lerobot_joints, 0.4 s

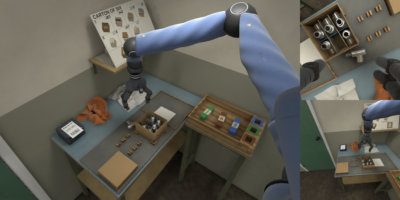R joints 112 32 -124 90 -68 19 73, 857 -249 222, 0 0 -100, 29 96 0, 97, tips 0 -60 177, 15 59 178, -15 59 178. Torso joints 750. Base. Camera 147 194 988, 60 -45 -67, -60 -80 0
{"j1.pos": 112.1, "j2.pos": 32.0, "j3.pos": -124.5, "j4.pos": 89.9, "j5.pos": -67.7, "j6.pos": 18.6, "j7.pos": 72.9, "grip.pos": 64, "thumb_x.pos": 0.0, "thumb_y.pos": -60.5, "thumb_z.pos": 176.7, "index_x.pos": 15.2, "index_y.pos": 58.9, "index_z.pos": 178.1, "middle_x.pos": -15.2, "middle_y.pos": 58.9, "middle_z.pos": 178.2, "t1.pos": 750.2, "forward.pos": 0.0, "left.pos": 0.0, "turn_left.pos": 0.0}

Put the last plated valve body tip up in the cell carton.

{"j1.pos": 104.4, "j2.pos": 29.0, "j3.pos": -123.9, "j4.pos": 83.6, "j5.pos": -64.5, "j6.pos": 15.0, "j7.pos": 58.2, "grip.pos": 65, "thumb_x.pos": 0.0, "thumb_y.pos": -61.7, "thumb_z.pos": 176.6, "index_x.pos": 15.2, "index_y.pos": 60.4, "index_z.pos": 178.0, "middle_x.pos": -15.2, "middle_y.pos": 60.4, "middle_z.pos": 178.1, "t1.pos": 750.1, "forward.pos": 0.0, "left.pos": 0.0, "turn_left.pos": 0.0}
